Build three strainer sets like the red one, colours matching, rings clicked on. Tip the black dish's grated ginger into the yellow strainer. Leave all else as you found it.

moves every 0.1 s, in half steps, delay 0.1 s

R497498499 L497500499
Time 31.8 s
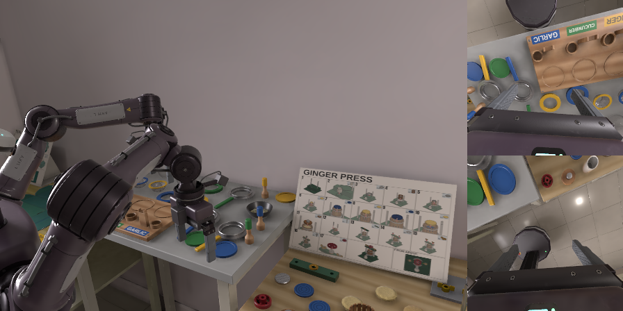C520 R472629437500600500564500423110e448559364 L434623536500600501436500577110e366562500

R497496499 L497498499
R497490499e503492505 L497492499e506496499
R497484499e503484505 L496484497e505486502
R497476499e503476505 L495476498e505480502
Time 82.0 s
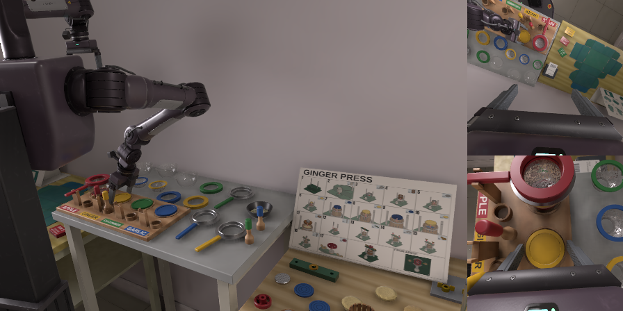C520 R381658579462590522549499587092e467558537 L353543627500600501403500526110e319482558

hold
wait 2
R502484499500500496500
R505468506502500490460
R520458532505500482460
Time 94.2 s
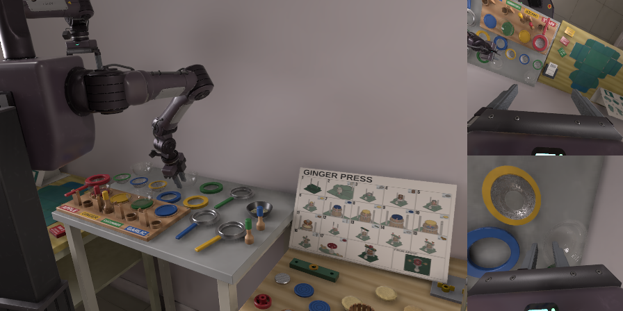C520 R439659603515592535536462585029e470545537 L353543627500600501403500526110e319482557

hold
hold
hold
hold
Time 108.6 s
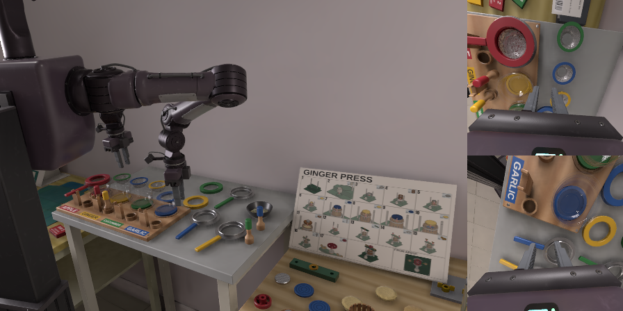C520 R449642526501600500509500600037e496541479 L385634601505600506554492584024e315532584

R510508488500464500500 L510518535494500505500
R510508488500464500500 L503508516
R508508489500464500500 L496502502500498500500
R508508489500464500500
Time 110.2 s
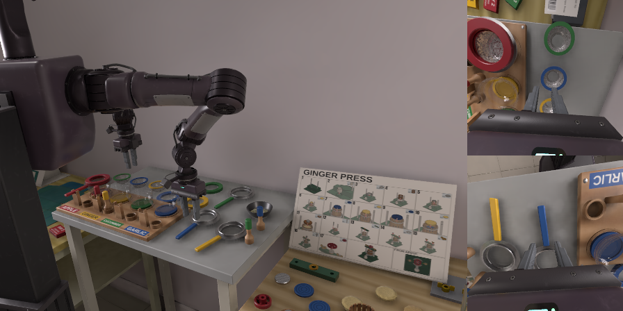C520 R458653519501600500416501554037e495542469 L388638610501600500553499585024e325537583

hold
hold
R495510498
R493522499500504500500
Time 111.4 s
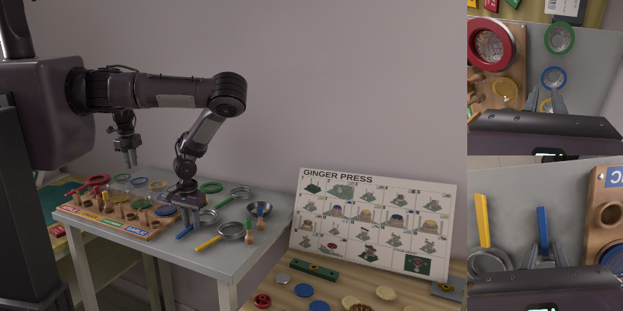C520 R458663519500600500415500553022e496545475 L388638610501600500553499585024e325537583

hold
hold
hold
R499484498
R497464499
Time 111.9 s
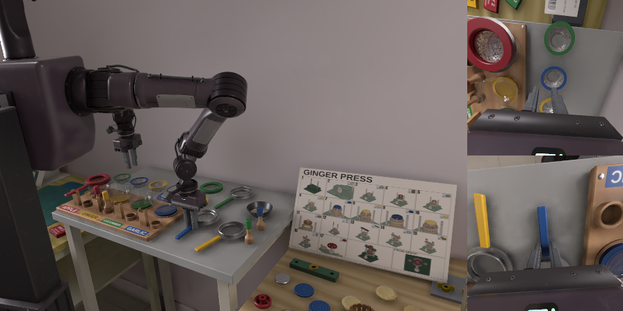C520 R458662519500600500415501553015e496545475 L388638610501600500553499585024e325537583

R491442500
R483426502
R470420506500500500500
R453422514
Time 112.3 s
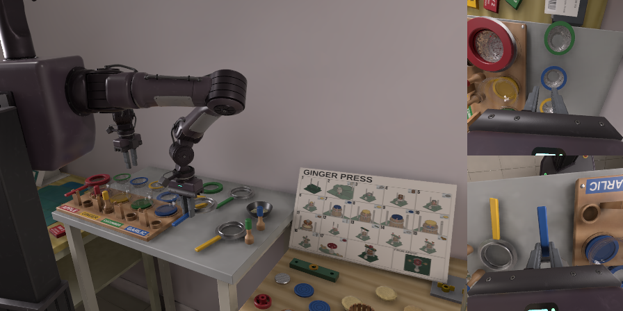C520 R456649520500600500415500553015e495543469 L388638609500600500553499584024e325537583

R436436520
R423450524
R416470528e501502620
R411488528e488504635
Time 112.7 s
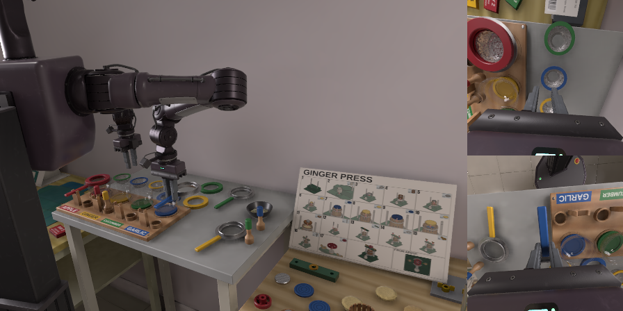C520 R441636525500600500415500553015e496543480 L388638610500600500553499585024e325537583

R415504526
R424518522
R446526513 L498498496
R471526505
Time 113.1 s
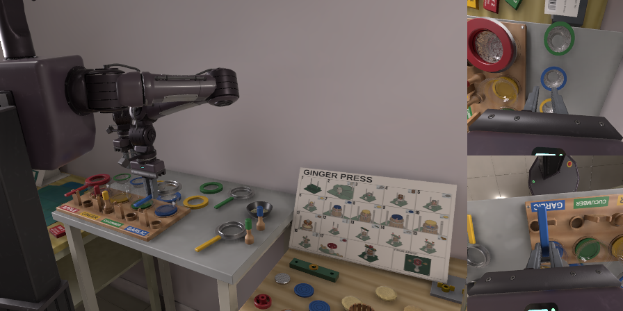C520 R424638531501600500415501552015e491546508 L388639610501600500553500585024e325537583

R489514501503502501500
R496502497
R499498498500500500500
hold
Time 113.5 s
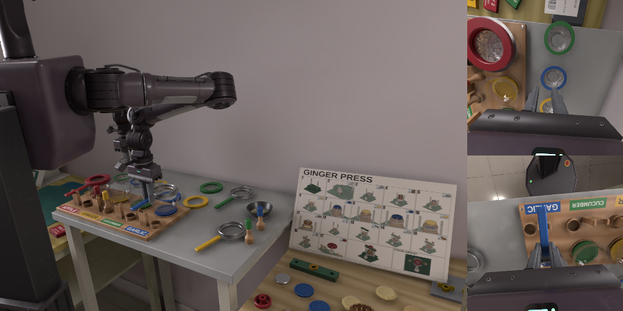C520 R422641531500600501415500553015e489548512 L388638609500600500553499584024e325536583

hold
hold
hold
R498508496
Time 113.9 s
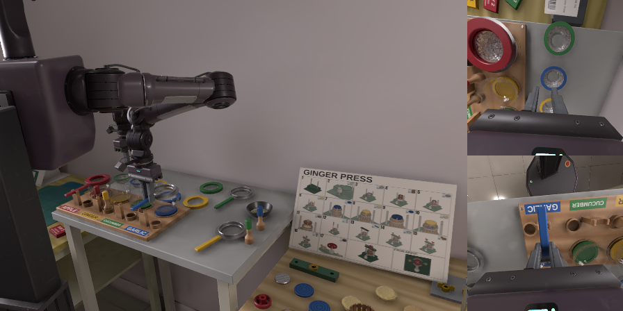C520 R422641531500600500415500553015e489548512 L388639610501600500553499585024e325537583

R496518497
R497522499
R497520499
R497516499
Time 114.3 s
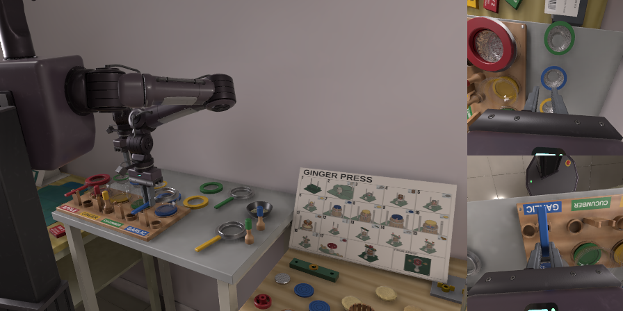C520 R422645531500600500415500553015e488550512 L388638610501600500553499585024e325537583

R498510496500502500516
R496506497
hold
R497500499
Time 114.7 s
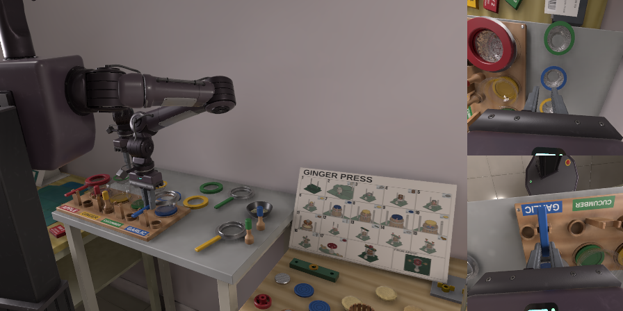C520 R422648531500600500416500554023e488552512 L388638610501600500553499584024e325537583

hold
hold
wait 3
R499480498
R503462501502500499506
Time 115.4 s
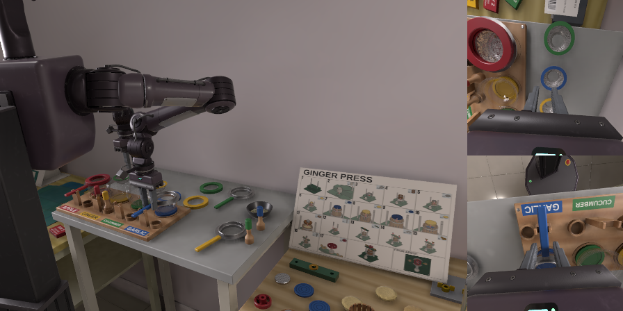C520 R422647531500600500416500554031e488552512 L388639610501600500553499585024e325537583

R526454512500502500500
R553454526500504500500
R573468536500504500500e521464443
R584484544499504498500
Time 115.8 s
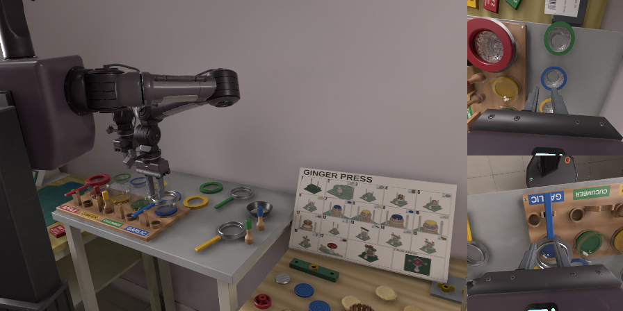C520 R431638535500600500417500555037e492546505 L388638610501600500553499585024e325537583

R588496548500506500500
R587502546500506500500
R586506545
R586510545501504497500
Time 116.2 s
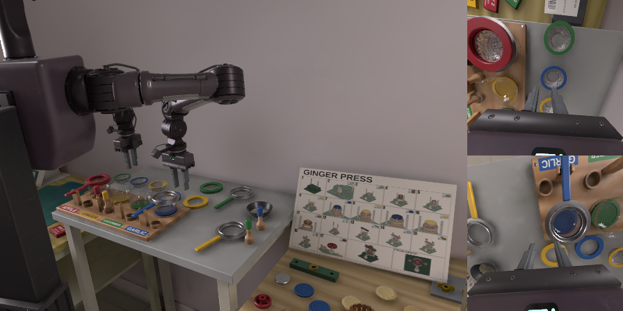C520 R451637546500600500419500558037e495542494 L388639610500600500553499585024e325537583

R588516544502506499500
R586520545500506500500
R585524543
R581530543502504499500
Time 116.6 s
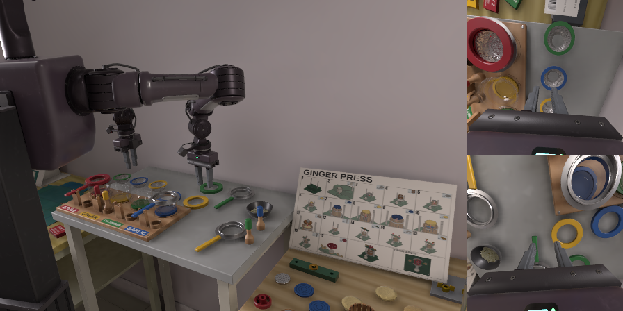C520 R471642556500600500421500561037e495542493 L388638609501600500553499585024e325537583

R575538539502506499500e493506535
R565542533
R542538522501504497500
R520534510
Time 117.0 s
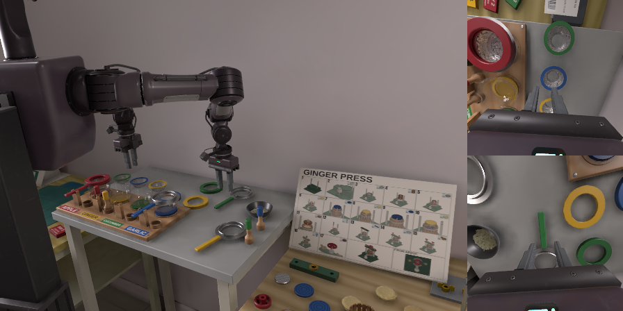C520 R487651565500600500423500564037e494544499 L388639610501600500553499585024e325537583

R505520502
hold
hold
hold
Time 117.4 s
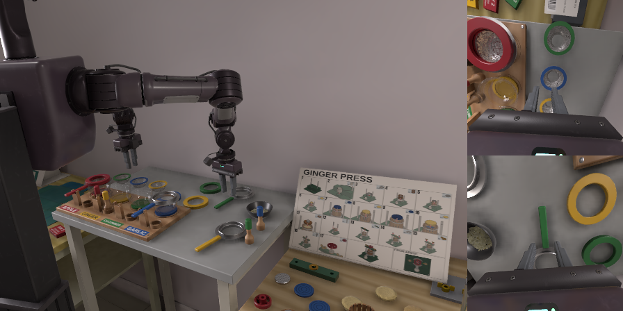C520 R489655565500600500424500565037e493546502 L388638610501600500553499585024e325537583

hold
hold
R497510499
R497520499
R496526497
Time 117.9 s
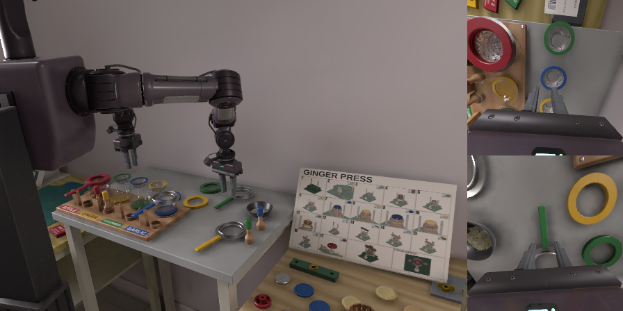C520 R489656566500600500424500565037e493546502 L388638610501600500553499585024e325537583

R498526496500502500500
R496522497
R497514499500500500469
R497506499
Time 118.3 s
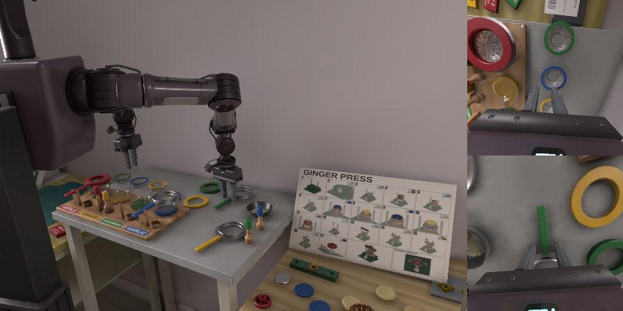C520 R489661565500600500424500565037e492549504 L388639610501600500553499584024e325537583

R497502499
hold
hold
hold
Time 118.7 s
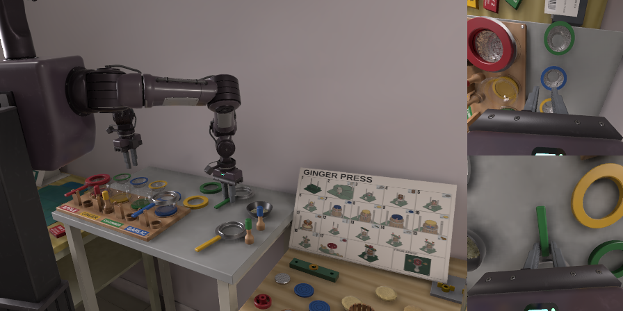C520 R489663566500600500424500565016e491550505 L388638610501600500553499585024e325537583

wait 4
R496496497
hold
hold
hold
R497478499
R495458498500498500500
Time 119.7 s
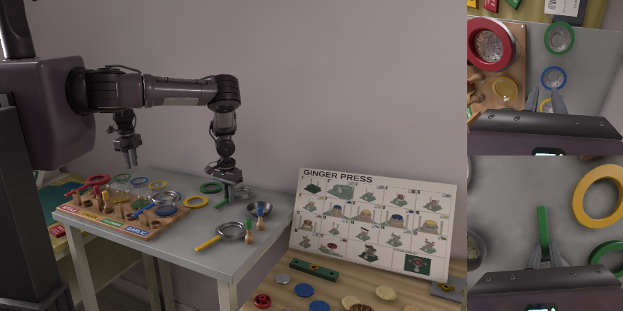C520 R488663565500600500424500565015e491549504 L388638610501600500553499585024e325537583

R481438494
R463426489500498500500
R440428487500496500500
R423438484
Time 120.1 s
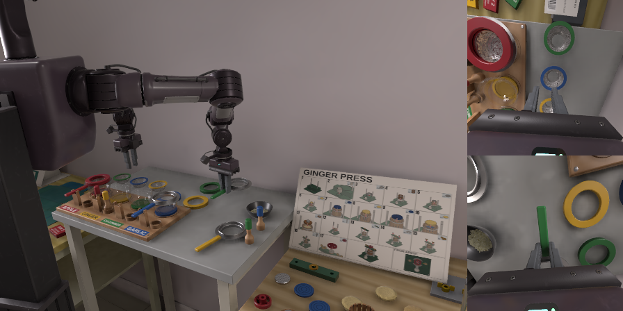C520 R485650565500600500423500564015e493545499 L388639610500600500553499584024e325537583

R412452483498496501500e500484504
R406462481498496501500e497484517
R404472480500496500500 Le512496497
R401476479500496500500
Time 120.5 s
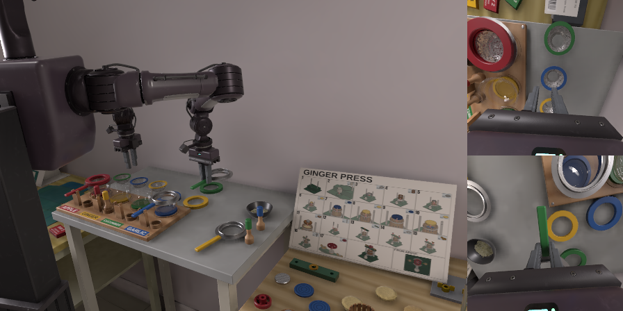C520 R466639561500600500421500562015e494541499 L388639610501600500553499585024e325537583

R400482478500496500500
R398486479500496500500
R398490479500496500500
R399492480498496501500e470488570
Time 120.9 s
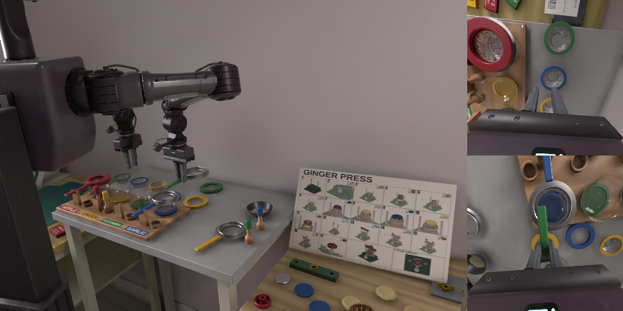C520 R445635557500600500420500559015e492542506 L388638609501600500553499585024e325536583

R399496480498496501500e464486576
R399500480500496500500e453484581 Le506500499
R398506479e445494583
R401506479500496500500e436506578
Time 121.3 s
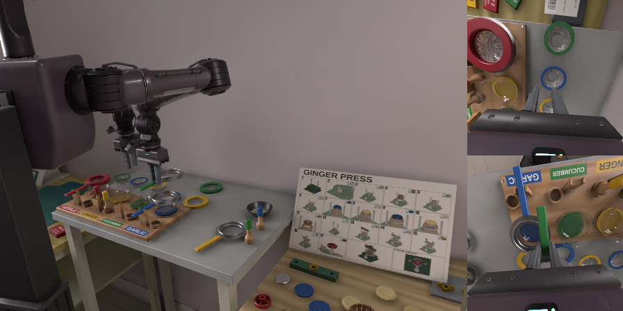C520 R422635553500600500418500557015e483539523 L388639610501600500553499585024e326535583

R403510479e430506575
R413516480501496502500e430498566
R438520486e446502544
R463520492500498500500e468516525
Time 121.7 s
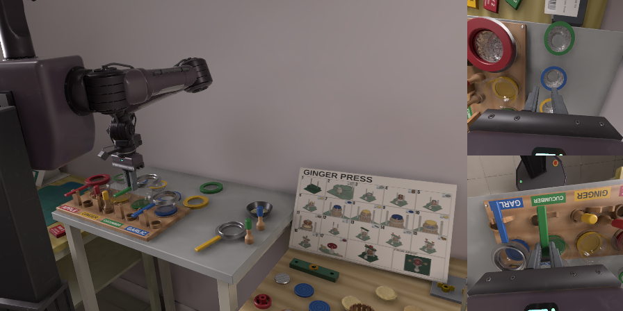C520 R402638549500600500416500554015e468540539 L388639610501600500553499584024e326535583

R484514494e483514511
R496504495 Le501508502
hold
hold
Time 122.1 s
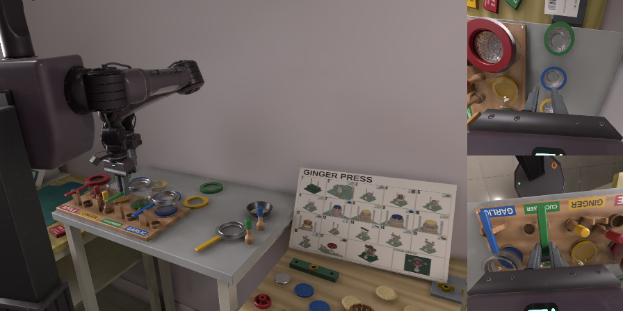C520 R397641548500600500416500554015e463542543 L388638610501600500553499584024e326535583

hold
hold
hold
R501500497
hold
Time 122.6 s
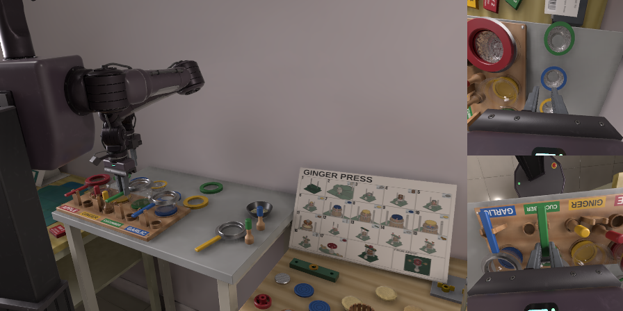C520 R397641548500600500416500554015e463542543 L388638610501600500553499585024e325536583

hold
hold
R499508498502500499500
R498518496
R498522496
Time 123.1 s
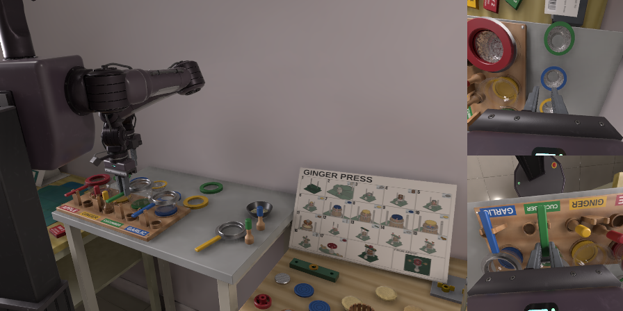C520 R397642547500600500416500554015e463542543 L388638610501600500553499585024e326536583

R499520498
R499516498
R499512498500498500516
R499506498
